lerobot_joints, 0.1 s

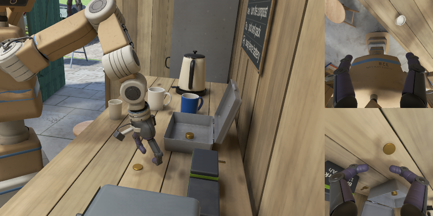R joints 128 22 107 102 61 14 55, 302 -601 900, 25 0 -97, 0 100 -1, 45, tips 0 -31 130, 0 31 130. L joints 162 -19 -129 45 15 109 -23, 281 -40 1267, 0 0 -100, 0 -100 0, 126, tips 0 75 146, 0 -74 147. Torso joints 435. Camera -85 -1182 1333, 55 75 -36, 82 -57 6
{"right_j1.pos": 127.9, "right_j2.pos": 22.2, "right_j3.pos": 107.3, "right_j4.pos": 102.1, "right_j5.pos": 60.8, "right_j6.pos": 13.7, "right_j7.pos": 54.8, "right_grip.pos": 36, "right_thumb_x.pos": 0.0, "right_thumb_y.pos": -30.8, "right_thumb_z.pos": 130.1, "right_index_x.pos": 0.0, "right_index_y.pos": 30.7, "right_index_z.pos": 130.2, "left_j1.pos": 161.9, "left_j2.pos": -18.8, "left_j3.pos": -129.0, "left_j4.pos": 44.9, "left_j5.pos": 14.7, "left_j6.pos": 108.6, "left_j7.pos": -22.7, "left_grip.pos": 100, "left_thumb_x.pos": 0.0, "left_thumb_y.pos": 74.6, "left_thumb_z.pos": 146.0, "left_index_x.pos": 0.0, "left_index_y.pos": -74.0, "left_index_z.pos": 146.6, "t1.pos": 434.7}

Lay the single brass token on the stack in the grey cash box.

{"right_j1.pos": 128.2, "right_j2.pos": 19.5, "right_j3.pos": 105.3, "right_j4.pos": 110.2, "right_j5.pos": 61.6, "right_j6.pos": 11.5, "right_j7.pos": 50.0, "right_grip.pos": 36, "right_thumb_x.pos": 0.0, "right_thumb_y.pos": -31.0, "right_thumb_z.pos": 130.1, "right_index_x.pos": 0.0, "right_index_y.pos": 30.9, "right_index_z.pos": 130.2, "left_j1.pos": 161.8, "left_j2.pos": -19.0, "left_j3.pos": -129.0, "left_j4.pos": 44.7, "left_j5.pos": 14.7, "left_j6.pos": 108.6, "left_j7.pos": -22.7, "left_grip.pos": 100, "left_thumb_x.pos": 0.0, "left_thumb_y.pos": 74.6, "left_thumb_z.pos": 146.0, "left_index_x.pos": 0.0, "left_index_y.pos": -74.0, "left_index_z.pos": 146.6, "t1.pos": 434.7}
